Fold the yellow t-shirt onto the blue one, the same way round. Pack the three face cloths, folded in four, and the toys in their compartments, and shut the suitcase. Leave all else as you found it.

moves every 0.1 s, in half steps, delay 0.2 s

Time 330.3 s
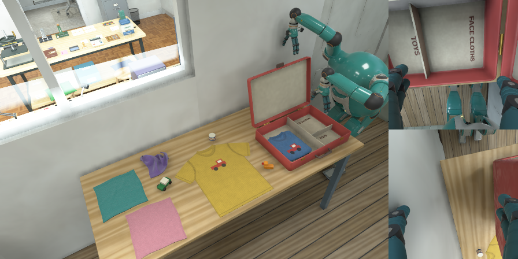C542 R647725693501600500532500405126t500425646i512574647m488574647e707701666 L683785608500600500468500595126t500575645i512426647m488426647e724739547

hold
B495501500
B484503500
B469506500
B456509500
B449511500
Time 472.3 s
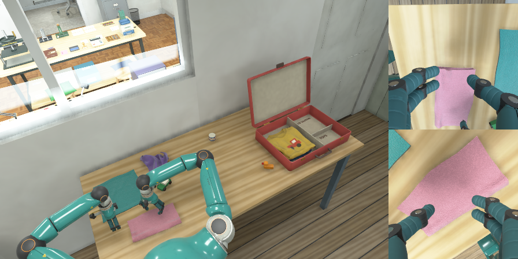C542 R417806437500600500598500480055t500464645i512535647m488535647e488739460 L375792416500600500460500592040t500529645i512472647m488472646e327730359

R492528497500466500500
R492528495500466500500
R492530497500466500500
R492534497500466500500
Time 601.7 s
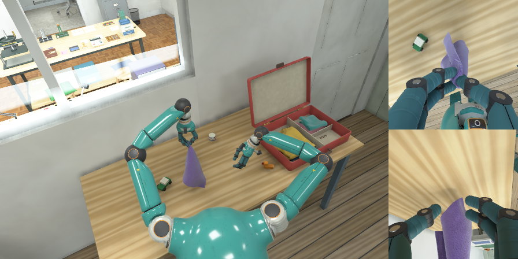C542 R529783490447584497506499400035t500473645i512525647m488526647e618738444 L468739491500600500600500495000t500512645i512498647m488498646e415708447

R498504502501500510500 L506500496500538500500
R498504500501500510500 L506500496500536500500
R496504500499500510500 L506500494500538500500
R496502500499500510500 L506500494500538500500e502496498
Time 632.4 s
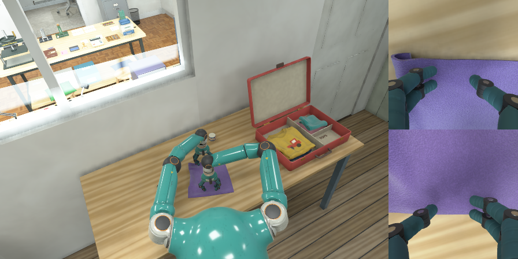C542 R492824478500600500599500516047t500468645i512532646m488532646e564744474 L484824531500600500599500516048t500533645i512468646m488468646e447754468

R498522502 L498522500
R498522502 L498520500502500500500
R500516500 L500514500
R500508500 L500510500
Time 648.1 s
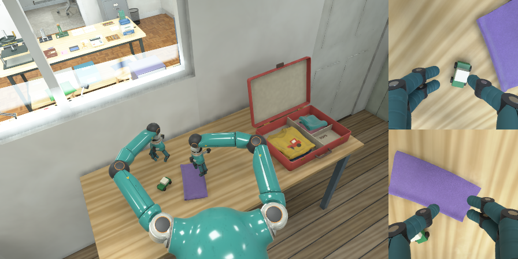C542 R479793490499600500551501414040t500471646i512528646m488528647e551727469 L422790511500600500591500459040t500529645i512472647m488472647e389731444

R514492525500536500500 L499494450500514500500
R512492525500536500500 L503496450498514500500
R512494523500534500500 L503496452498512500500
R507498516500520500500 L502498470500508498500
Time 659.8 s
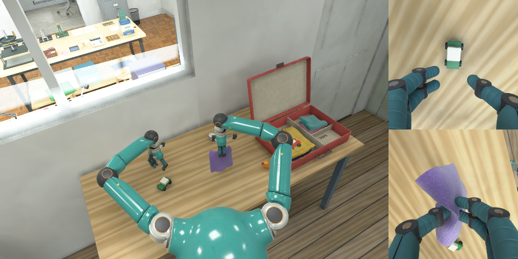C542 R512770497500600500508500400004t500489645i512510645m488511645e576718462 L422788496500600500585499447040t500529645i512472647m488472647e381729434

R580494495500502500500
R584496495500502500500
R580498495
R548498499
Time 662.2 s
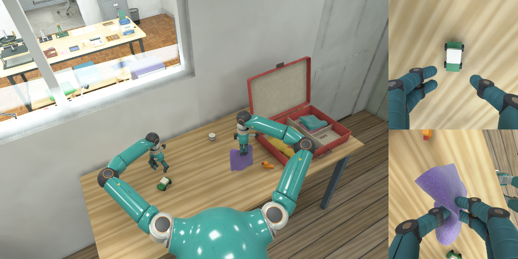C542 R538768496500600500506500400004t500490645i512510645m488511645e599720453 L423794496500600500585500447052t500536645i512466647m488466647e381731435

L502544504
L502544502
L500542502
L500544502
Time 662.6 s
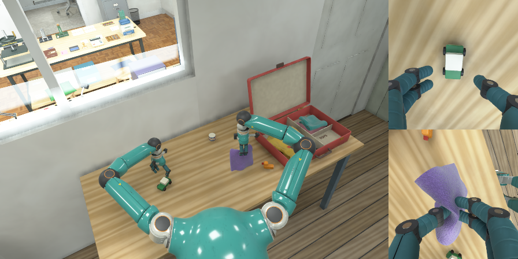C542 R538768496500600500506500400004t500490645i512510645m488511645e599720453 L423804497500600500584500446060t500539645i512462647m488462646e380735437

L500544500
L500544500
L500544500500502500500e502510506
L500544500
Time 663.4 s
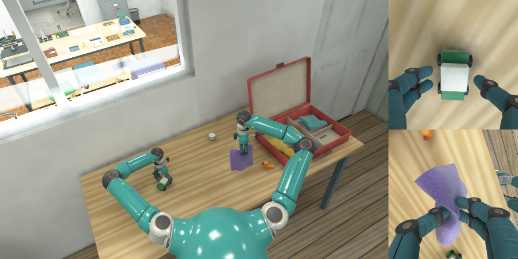C542 R538768496500600500506500400004t500490645i512510645m488511645e599720453 L423822497500600500584500446060t500539645i512462647m488462646e381741440

hold
hold
L500502500
L500502500500498500500
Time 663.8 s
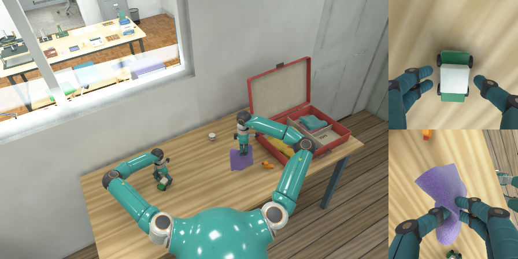C542 R538768496500600500506500400004t500490645i512510645m488511645e599720453 L423823497500600500584500446060t500539645i512462647m488462646e381742440

L500502500
hold
hold
hold
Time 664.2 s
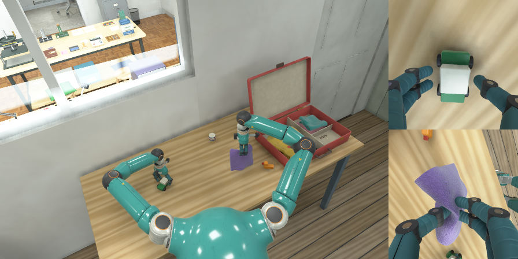C542 R538768496500600500506500400004t500490645i512510645m488511645e599720453 L423823497500600500584500446060t500539645i512462647m488462646e381742440

hold
Lt500495500i500505500m500505500
hold
Lt500495500i500505500m500505500
Lt500495500i500505500m500505500
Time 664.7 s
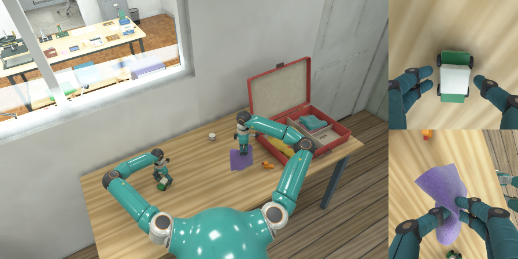C542 R538768496500600500506500400004t500490645i512510645m488511645e599720453 L423823497500600500584500446059t500538645i512463647m488463647e381742440

Lt500495500i500505500m500505500
Lt500495500i500505500m500505500
Lt500496500i500505500m500505500
Lt500496500i500505500m500505500
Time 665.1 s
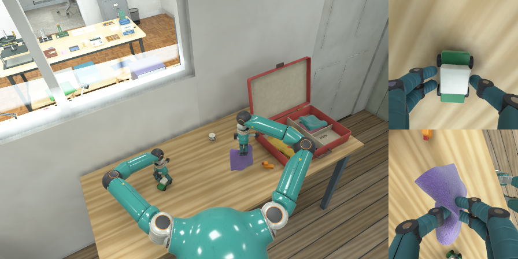C542 R538768496500600500506500400004t500490645i512510645m488511645e599720453 L423823497500600500584500446046t500532645i512469647m488469647e381742440

Lt500496500i500505500m500505500
Lt500501500i500501500m500501500
Lt500495499i500504499m500504499
Lt500488497i500508498m500508498
Lt500483495i500511497m500511497
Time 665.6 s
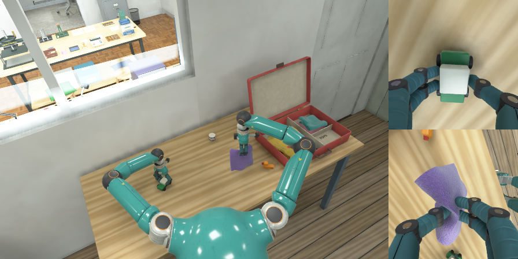C542 R538768496500600500506500400004t500490645i512510645m488511645e599720453 L423823497500600500584500446036t500527645i512474647m488474647e381742440

Lt500485495i500511497
Lt500485495i500513496m500513496
hold
hold
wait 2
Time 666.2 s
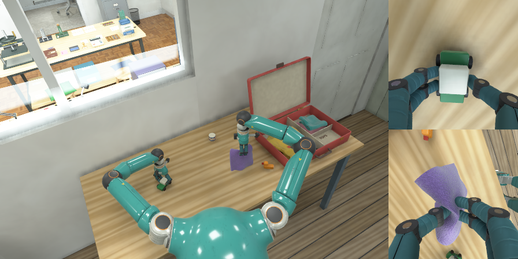C542 R538768496500600500506500400004t500490645i512510645m488511645e599720453 L423823497500600500584500446035t500526645i512475646m488475646e381742440

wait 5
L500474500
L500448500
L502440498
L502446498498498500500
L504450498498490502500
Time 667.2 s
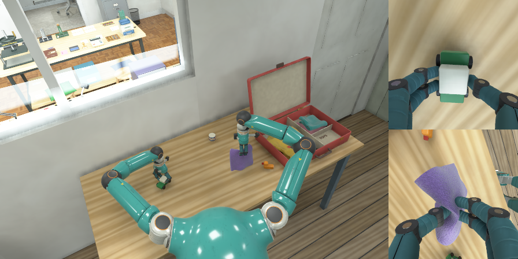C542 R538768496500600500506500400004t500490645i512510645m488511645e599720453 L423818498500600500584500446035t500526645i512475646m488475646e381740439

L508452495500482500500
L511454491500478500500e504476494
Re500494496 L515456487500476500500e506474494
L523458482500476500500
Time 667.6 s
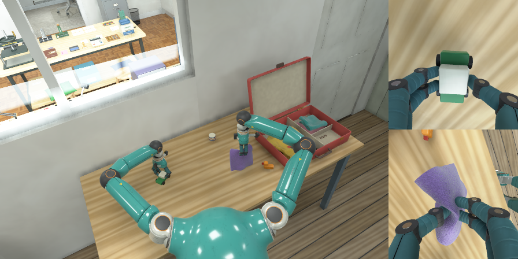C542 R538768496500600500506500400004t500490645i512510645m488511645e599720453 L424806497500600500588500453035t500526645i512475646m488475646e381736438

L527460478500478500500
L533460476500478500500
L536462474500476500500
L542464469500476500500
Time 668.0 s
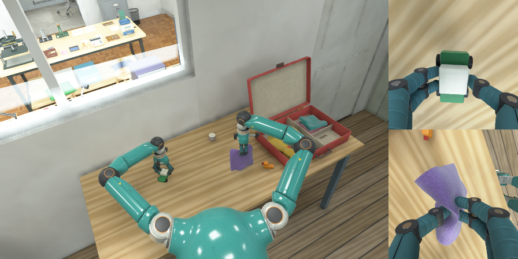C542 R538768496500600500506500400004t500490645i512510645m488511645e598719453 L429797493500600500595500469035t500526645i512475646m488475646e381731436

L546466465500478500500
L550468463498478500500
L552472461498478500500
L555474458500478500500e518472503
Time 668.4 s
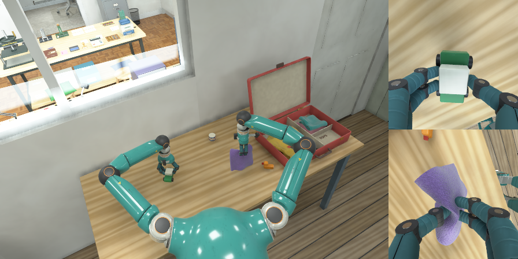C542 R538768496500600500506500400004t500490645i512510645m488511645e598719453 L439788485499600500599501488035t500526645i512475646m488475646e384726436

L555476458500478498500
L534486474500486498500
L509496491
L500500500
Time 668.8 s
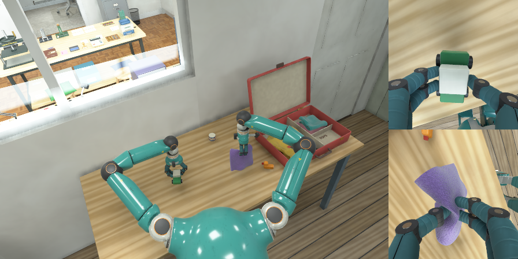C542 R538768496500600500506500400004t500490645i512510645m488511645e598719453 L450783477500600500600500503035t500526645i512475646m488475646e387721437

hold
hold
hold
hold
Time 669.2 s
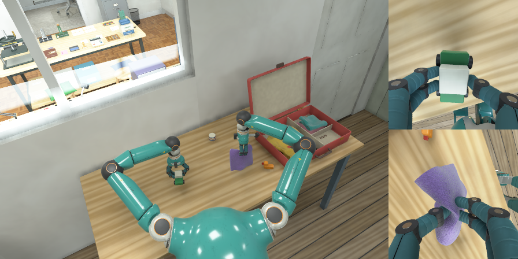C542 R538768496500600500506500400004t500490645i512510645m488511645e598719453 L451782476500600500600500505035t500526645i512475646m488475646e388721437

hold
hold
B500498502
B500494507
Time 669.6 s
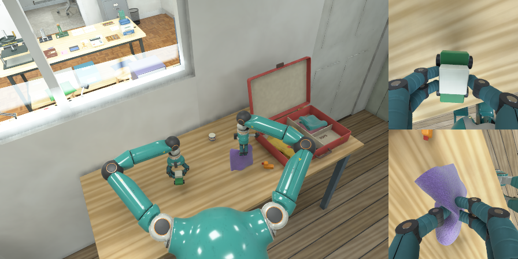C542 R538768496500600500506500400004t500490645i512510645m488511645e598719453 L451782476500600500600500505035t500526645i512475646m488475646e388721437

B500489514
B500484520
B500479525
B500474530
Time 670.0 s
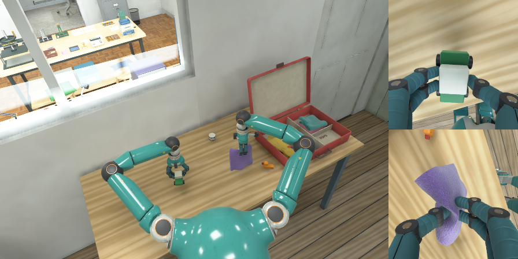C542 R537768497500600500508500400004t500490645i512510645m488511645e599719455 L451782475500600500600500507035t500526645i512475646m488475646e389721435

B500471535
B501469538
B501466541
B501465542
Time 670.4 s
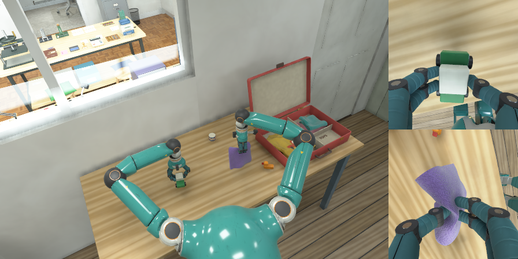C542 R537768501500600500517500401003t500490645i512510645m488510645e602719464 L453782471500600500599500516035t500526645i512475646m488475646e394721425

B501465543
B501465543
B501465542
B501467539
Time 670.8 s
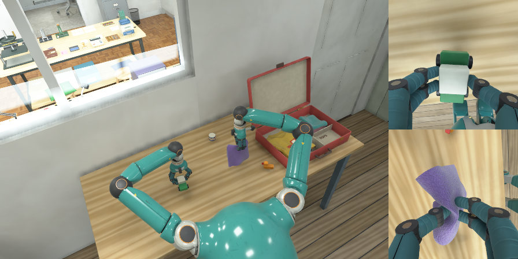C542 R535768506500600500529500404003t500490645i512510645m488510645e604719479 L456782466500600500596500529035t500526645i512475646m488475646e403721413

B501470536
B500473533
B500477529
B500482523
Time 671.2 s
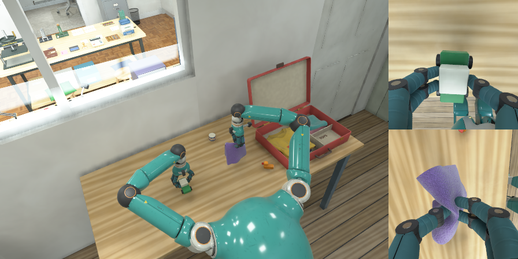C542 R533768511500600500541500409003t500490645i512510645m488510645e604719492 L459782462500600500591500541035t500526645i512475646m488475646e413721402

B500486517
R498500500 B500491510
B500496504
hold
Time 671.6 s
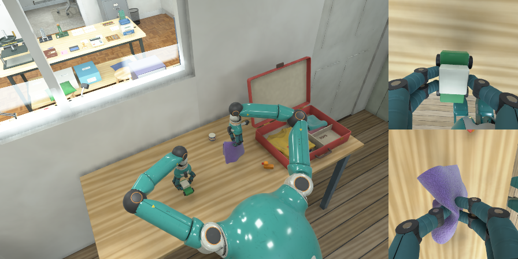C542 R531768514500600500547500412003t500490645i512510645m488510645e604719500 L461782459500600500588500547035t500526645i512475646m488475646e420721396

B500498500
B500496500
B500493500
B500491500
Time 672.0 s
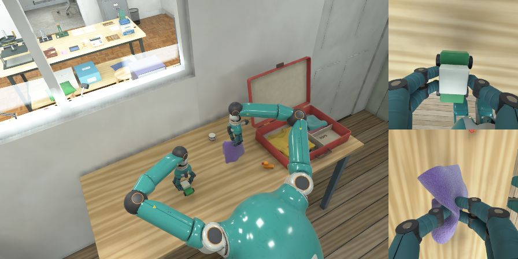C542 R530768514500600500548500412003t500490645i512510645m488510645e604719501 L461782458500600500588500548035t500526645i512475646m488475646e421721396

B500489500
B500488500
B500486500
B500484500
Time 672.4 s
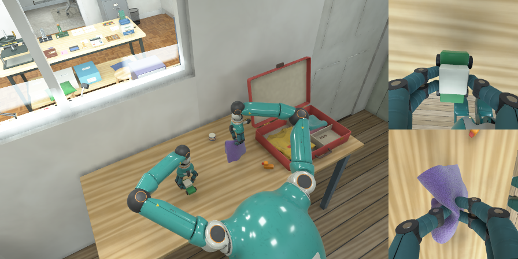C542 R534768516500600500548500412003t500490645i512510645m488510645e607719503 L464782460500600500588500548035t500526645i512475646m488475646e424721398

B500482500
B500481500
B500479500
B500477500
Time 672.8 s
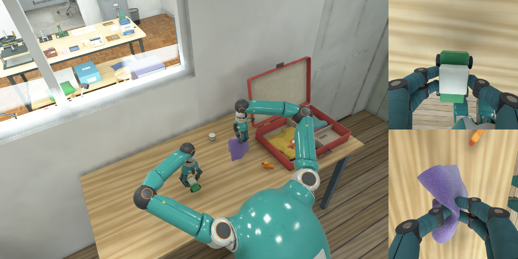C542 R540768519500600500548500412003t500490645i512510645m488510645e613719506 L470782464500600500588500548035t500526645i512475646m488475646e430721401

B500476500
B500474500
B500473500
B500471500
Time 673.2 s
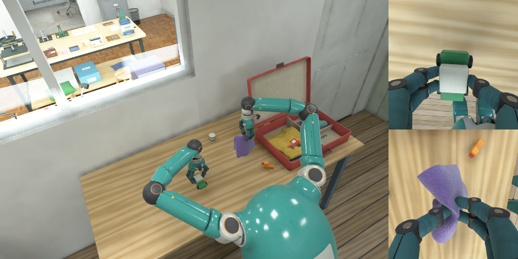C542 R549768524500600500548500412003t500490645i512510645m488510645e622719511 L479782469500600500588500548035t500526645i512475646m488475646e439721406

B500470500
B500469500
B500468500
B500467500
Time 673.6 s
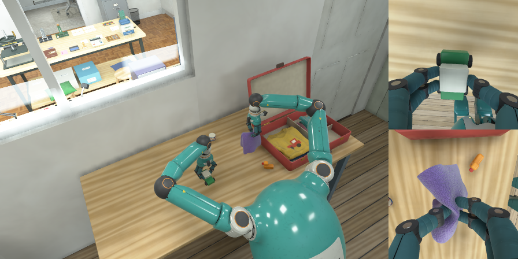C542 R560768531500600500548500412003t500490645i512510645m488510645e633719518 L490782475500600500588500548035t500526645i512475646m488475646e450721412

B500465500
B500464500
B500464500
B500463500
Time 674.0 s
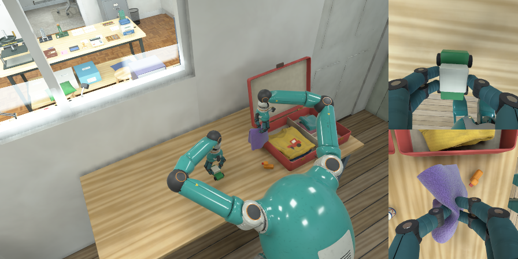C542 R572768538500600500548500412003t500490645i512510645m488510645e646719525 L503782482500600500588500548035t500526645i512475646m488475646e463721420

B500462500
B500462500
B500461500
B500461500
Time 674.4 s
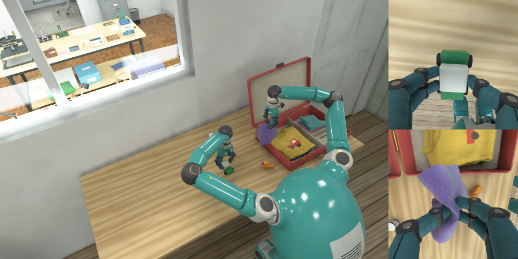C542 R587768546500600500548500412003t500490645i512510645m488510645e660719533 L517782490500600500588500548035t500526645i512475646m488475646e477721428

B500460500
B500460500
B500460500
B500460500
